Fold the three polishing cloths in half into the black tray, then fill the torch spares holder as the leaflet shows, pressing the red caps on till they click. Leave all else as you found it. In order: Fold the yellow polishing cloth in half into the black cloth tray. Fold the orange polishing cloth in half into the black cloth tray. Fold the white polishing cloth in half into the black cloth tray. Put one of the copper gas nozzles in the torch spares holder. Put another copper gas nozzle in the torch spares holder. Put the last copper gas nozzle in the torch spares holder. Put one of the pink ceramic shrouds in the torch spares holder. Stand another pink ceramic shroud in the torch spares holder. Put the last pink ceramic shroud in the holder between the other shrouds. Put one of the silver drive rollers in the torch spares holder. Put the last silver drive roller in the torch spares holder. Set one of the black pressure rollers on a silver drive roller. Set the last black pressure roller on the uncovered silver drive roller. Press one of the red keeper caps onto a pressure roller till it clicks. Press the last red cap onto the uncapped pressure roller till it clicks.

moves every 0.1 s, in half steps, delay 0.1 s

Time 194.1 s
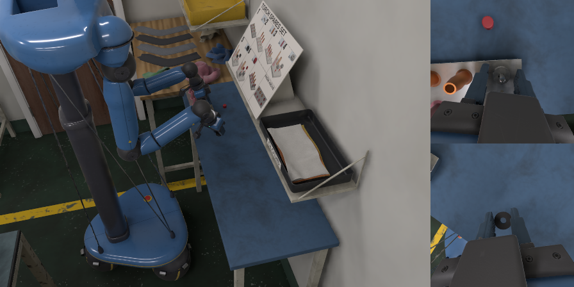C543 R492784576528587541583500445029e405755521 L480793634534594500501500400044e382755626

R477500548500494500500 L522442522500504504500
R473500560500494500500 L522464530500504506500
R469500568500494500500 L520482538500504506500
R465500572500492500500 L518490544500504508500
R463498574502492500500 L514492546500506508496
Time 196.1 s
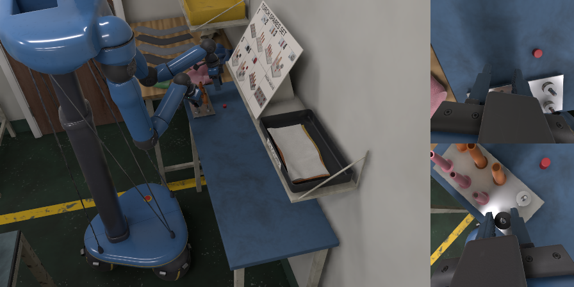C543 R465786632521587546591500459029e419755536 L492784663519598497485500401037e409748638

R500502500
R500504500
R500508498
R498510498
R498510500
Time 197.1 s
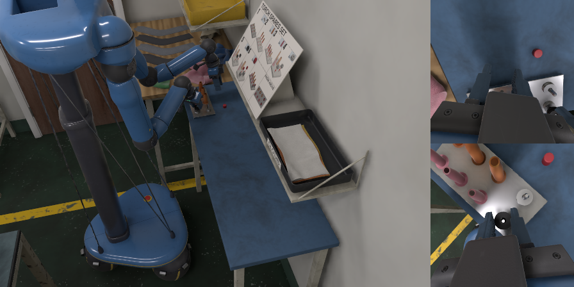C543 R465790632521587545591500459029e418755535 L492784663519598497485500401037e409748638

R500510500
R500508500
hold
hold
hold
R500498500500500500515
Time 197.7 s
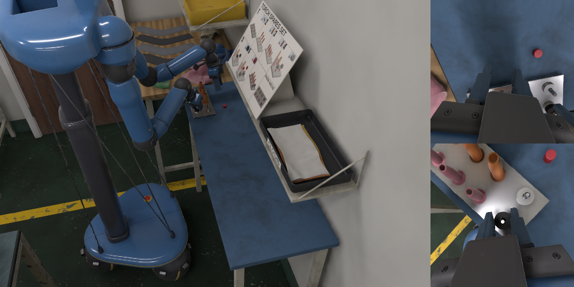C543 R465792632521587545591500459029e418755534 L492784663519598497485500401037e409748638

hold
hold
hold
hold
hold
R500490498
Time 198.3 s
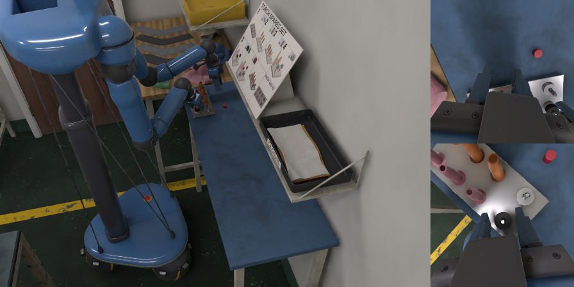C543 R465792632521587545591500459044e418755534 L492784663519598497485500401037e409748638

R500470498
R514462490500502500503
R542466474500508500500
R564480463500512500500
R574494463500514500500
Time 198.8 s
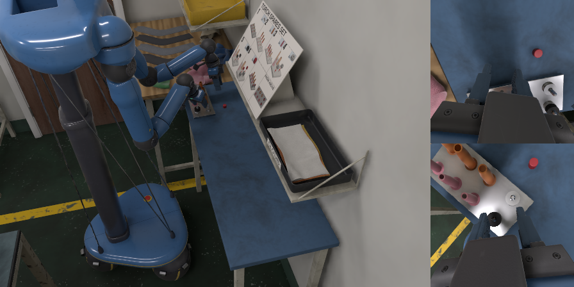C543 R471784628522587545589500455047e419755535 L492784663519598497485500401037e409748638

R578502463500516498500
R580508465500516498500
R580512469500516500500
R582514471500518500500
R582518473500518500500
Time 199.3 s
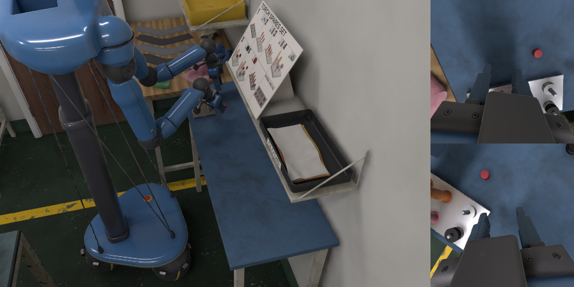C543 R493786618529587541582500443047e423754536 L492784663519598497485500401037e409748638

R582518477500516498500
R580520481500516498500
R582524483500516500500
R582522491500514500500
R580518501500512498500
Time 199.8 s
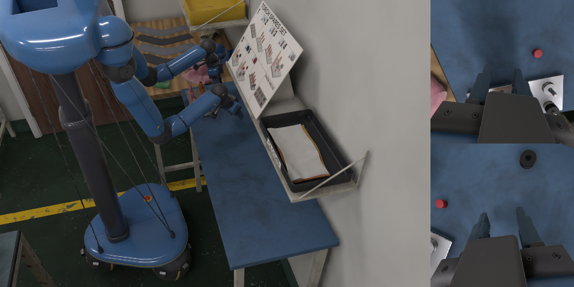C543 R516792613534587536572501431047e432752540 L492784663519598497485500401037e409748638

R578514511500512498500
R578512517500510500500
R568506519500508500500
R548502517
R528500510
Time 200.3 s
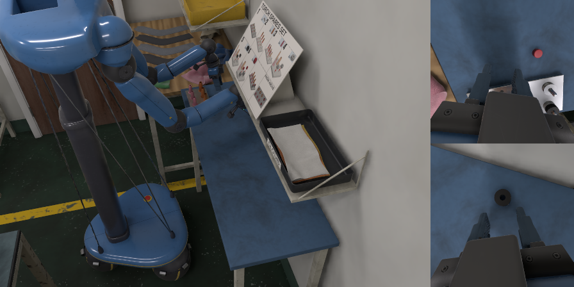C543 R536796616538586533566500424047e448745549 L493784663519598497485500401037e409748638

L498498500
R500498500500502500500
hold
hold
R504502504
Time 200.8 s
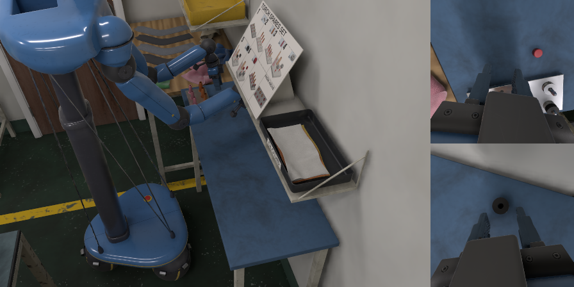C543 R538796617538586533565500424047e451743551 L492784663519598497485500401037e409748638

R506504506
R508506510
R512506512
R514508512498500500500
R512510512
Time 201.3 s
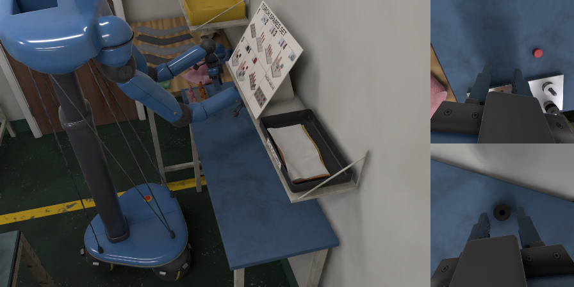C543 R541798619538586533565500424047e453741553 L492784663519598497485500401037e409748638

R510506510
R504504506
R502500504
hold
hold
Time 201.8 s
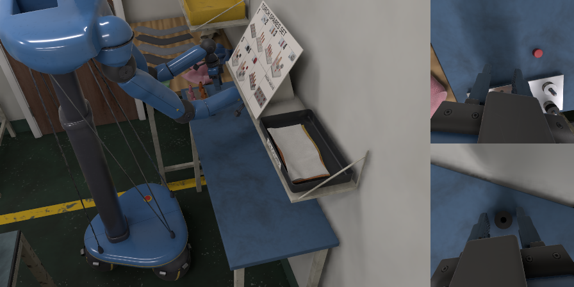C543 R543799621538587532565500424047e456738556 L492784663519598497485500401037e409748638

R500500498500498500496
hold
R500500500500500500496
R498500500500502500496
hold
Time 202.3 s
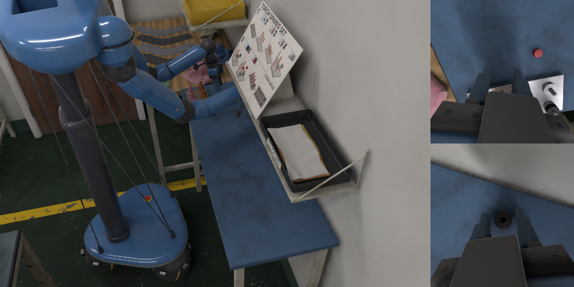C543 R543799621538587532565500424043e456738556 L492784663519598497485500401037e409748638

R500498500
hold
R500498500500500500496
hold
R500500500500500500496
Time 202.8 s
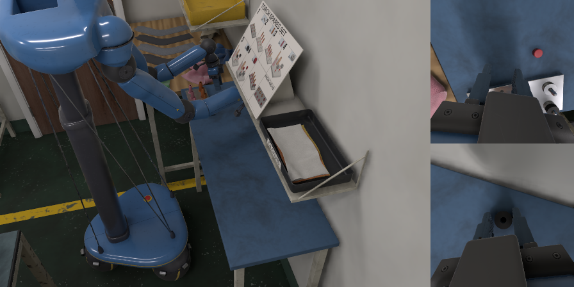C543 R543799621538587532565500424034e456738556 L492784663519598497485500401037e409748638

hold
R500500500500500500496
hold
R498500500500500500496
R498500500500500500505
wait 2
R488492496
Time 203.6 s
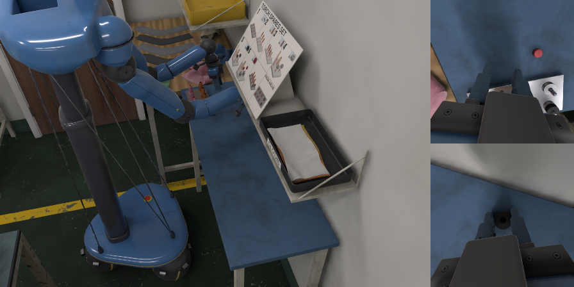C543 R543799621538587532565500424029e456738556 L492784663519598497485500401037e409748638

R474484492500498500500
R456484492500496500500
R438488493502492500500
R430492495502490500500
R430492499500488500500
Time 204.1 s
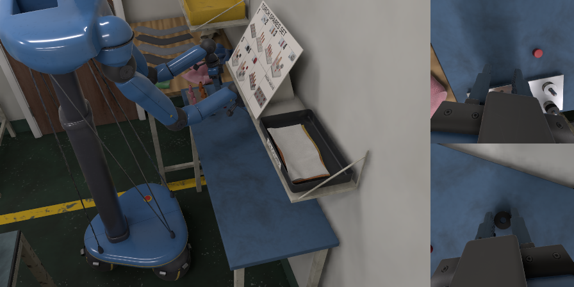C543 R531796620537586534568500427029e448744551 L492784663519598497485500401037e409748638

R432488505500486500500
R434484509500486500500
R434480513500486500500
R434476515500486500500
R434476517500484502500
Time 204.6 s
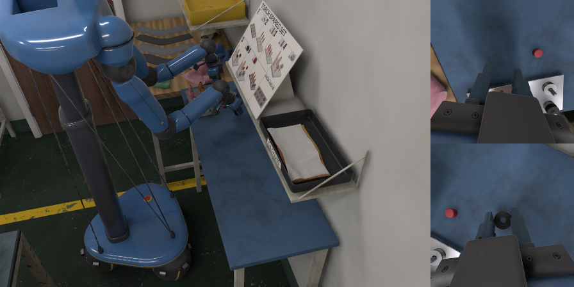C543 R513792622533586539577500436029e436750545 L492784663519598497485500401037e409748638

R434478519500484502500
R434480521500484500500
R434482523500482500500
R434484525500482500500
R436486525500484500500
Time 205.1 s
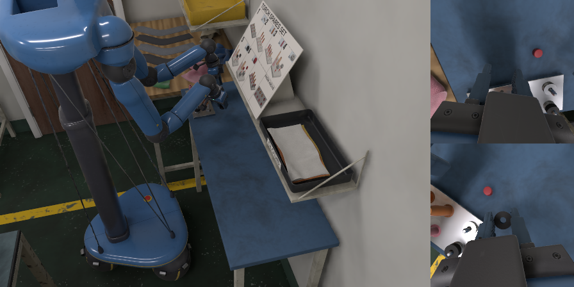C543 R495786627526587543586500449029e429752543 L492784663519598497485500401037e409748638

R436494527500486500500
R440502529500488502500
R454506522500492502500
R470508514
R486506508500498500500
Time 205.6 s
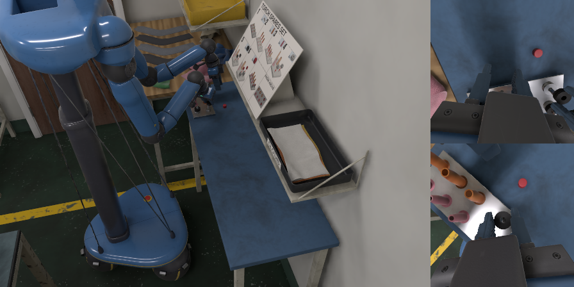C543 R480786634521587545591500458029e425753542 L492784663519598497485500401037e409748638

hold
hold
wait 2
R502500500
R502504500
R500508500
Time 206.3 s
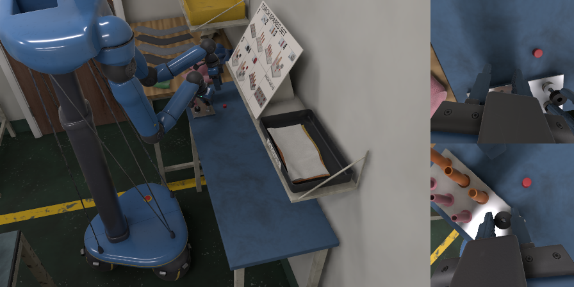C543 R479786635521587545591500459029e425753542 L492784663519598497485500401037e409748638

R500510500
R500510500
R500510498
R500512500
R500510500
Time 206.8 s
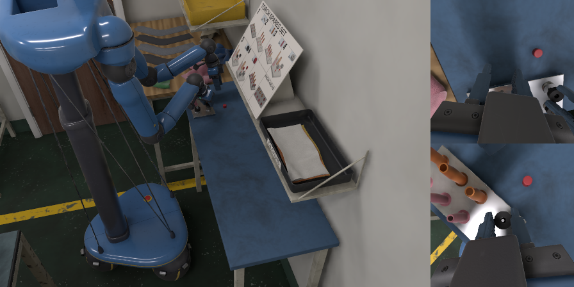C543 R479789635521587545591500459029e424753542 L492784663519598497485500401037e409748638

R500510500
R500510500
R500510500
R500508500
hold
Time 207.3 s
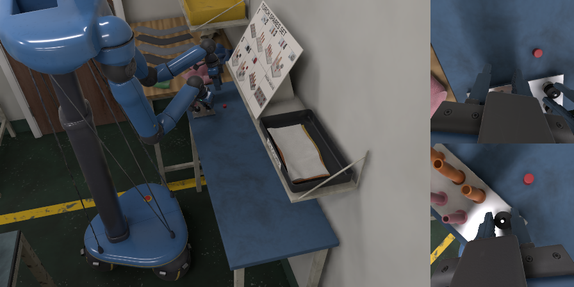C543 R479792635521587545591500459029e424753542 L492784663519598497485500401037e409748638

hold
hold
R500500500500500500515
hold
hold
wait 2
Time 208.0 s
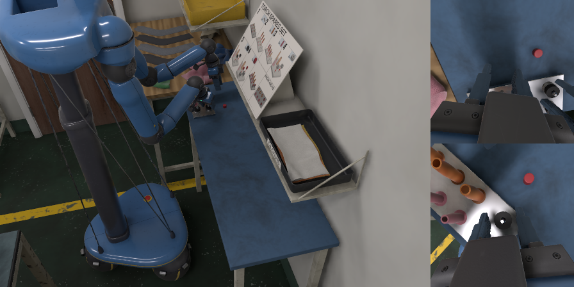C543 R479792635521587545591500459044e424753541 L492784663519598497485500401037e409748638

hold
R500488498
R502468496 L500500498
R508462482
R518472458502504500500 L500502496
R527484434502510500497 L502502496
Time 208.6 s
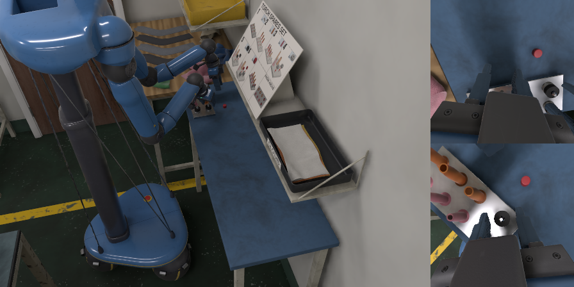C543 R480787633521587545591500459044e424753541 L492784663519598497485500401037e409748638

R537490414500514500500 L502502494
R541496408498514500500 L502500494
R539500412500514500500 L502502494
R539500418500516500500 L502502494500498500500
R539502420498516500500 L502502494
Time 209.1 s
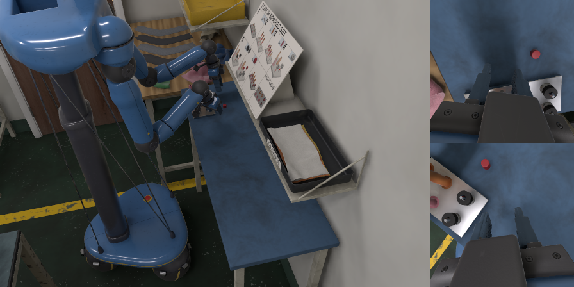C543 R489785611525586544586501449041e419755531 L493785661519598497485500401037e409748637

R539504418498516498500 L502500494
R539504418500516498497 L502500494500498500500
R541504420500518500500 L502500492
R541504420500518500500 L502502492500498500500
R541506420498518500500 L502502492500498500500
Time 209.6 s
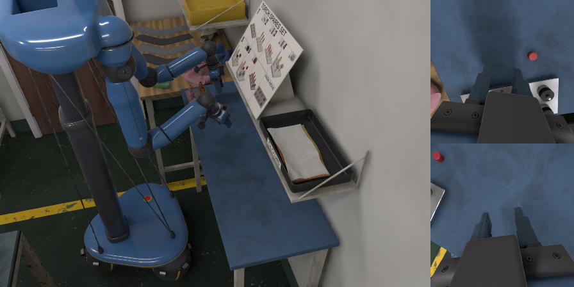C543 R500785588532586539577501436041e415756525 L494785659519598498487500401037e409748636

R541506420498520500500 L502502492500498500500
R541506420498518500500 L502500492500498500500
R543506418500518498500 L502500490500498500500
R543506420500518498500 L502502490
R543506420498518500497 L504502490
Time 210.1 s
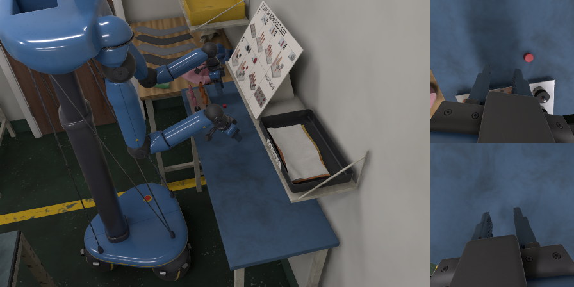C543 R511787566538586533565501424038e414756525 L494785657519598498489500401037e409748635

R543506420498518500497 L504502490
R543508420500518500500 L504502490
R543510416500518500500 L502504490
R543510416498518500500 L502504490
R543512416498518500500 L504504488
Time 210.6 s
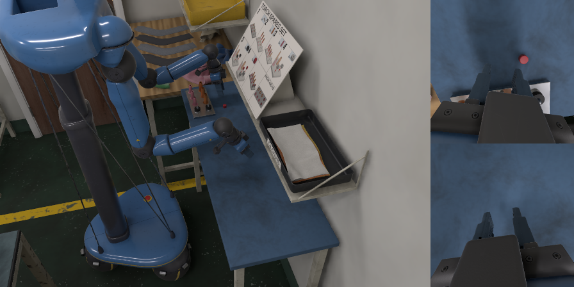C543 R523789543543586526551501414035e420755524 L495786654519598498489500401037e409748635

R545512418498518500500 L504504486
R545512418498518502500 L504504486
R545512420498518502500 L504506488
R547510423498518500500 L504506486
R549510427500518500500 L504508484
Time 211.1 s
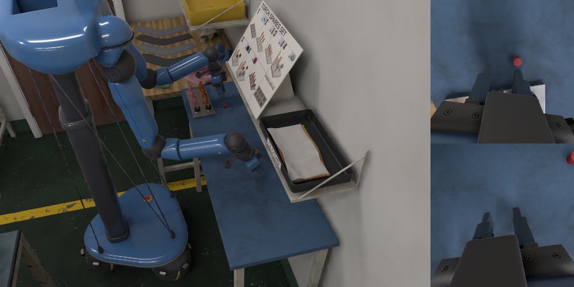C543 R536793520546587518536501407035e431754521 L496788651519598498489500401037e409748633

R551510431500518500500 L504508484
R553508437498516500500 L506510484
R561506445498516500500 L506514482
R572504453500516500500 L506520480
R568504465500512500500 L506522482
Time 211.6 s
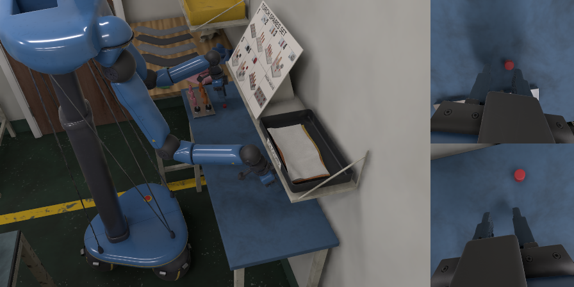C543 R551796502548587510521500402035e445749516 L498791646519598498489500401037e409749632

R552502479500508500500 L504518486
R530500490500506500500 L502510492
R512498496
hold
hold
